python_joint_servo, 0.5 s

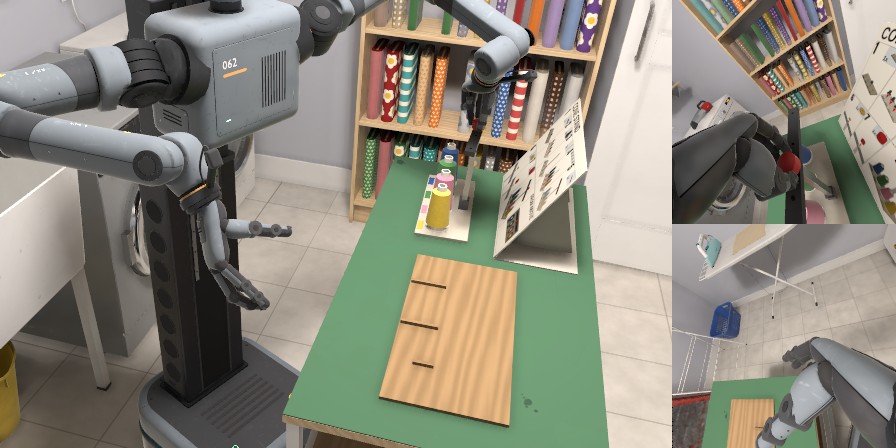R joints -45 85 38 133 -111 49 -40, 457 -287 292, 63 62 -45, 26 -72 -64, 96, tips 17 -13 122, 29 106 123, 6 107 125, -18 107 121. L joints 54 109 -68 104 -97 103 -34, 364 509 252, 2 2 -100, 71 -70 0, 22, tips 18 -28 123, 26 -69 125, 6 -63 124, -14 -43 56. Torso joints 727. Base. Camera 1055 -880 916, -53 66 -54, 76 65 4
right.servo_j([-0.778, 1.478, 0.671, 2.317, -1.938, 0.855, -0.692])
right.gripper.move(0.096)
right.move_thumb(0.017, -0.013, 0.122)
right.move_index(0.029, 0.106, 0.123)
right.move_middle(0.006, 0.107, 0.125)
right.move_ring(-0.018, 0.107, 0.121)
left.servo_j([0.939, 1.897, -1.181, 1.823, -1.697, 1.793, -0.599])
left.gripper.move(0.022)
left.move_thumb(0.018, -0.028, 0.123)
left.move_index(0.026, -0.069, 0.125)
left.move_middle(0.006, -0.063, 0.124)
left.move_ring(-0.014, -0.043, 0.056)
torso.move(0.727)
base.move(0.000, 0.000, 0.000)

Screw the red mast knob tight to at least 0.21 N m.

right.servo_j([-0.779, 1.476, 0.672, 2.318, -1.937, 0.855, -0.694])
right.move_index(0.029, 0.106, 0.124)
left.servo_j([1.025, 2.092, -1.282, 2.086, -1.897, 1.500, -1.034])
left.gripper.move(0.006)
left.move_thumb(0.021, -0.059, 0.111)
left.move_index(0.024, -0.050, 0.119)
left.move_middle(0.006, -0.051, 0.119)
left.move_ring(-0.013, -0.043, 0.056)
